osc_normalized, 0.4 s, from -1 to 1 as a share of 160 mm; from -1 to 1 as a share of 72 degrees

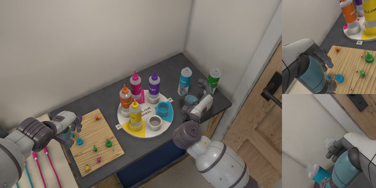R 716 -107 935, 98 8 -20, 8 -100 -1, 62, tips 21 17 153, 34 99 154, 9 100 154. L 605 416 890, -1 -1 -100, -94 35 1, 36, tips 22 -30 153, 34 -86 154, 9 -86 154. Base. Camera 129 215 1757, 58 -10 -81, -18 -98 -1

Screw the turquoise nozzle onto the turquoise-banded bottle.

[0.265, 0.021, -0.050, 0.000, 0.000, 0.000, -0.01, 0.001, 0.012, 0.000, 0.000, -0.013, -0.004, 0.000, -0.013, -0.001, 0.011, -0.041, -0.277, 0.000, 0.000, 0.000, 0.40, 0.000, 0.000, 0.000, 0.000, 0.000, 0.000, 0.000, 0.000, 0.000, 0.000, 0.000, 0.000]
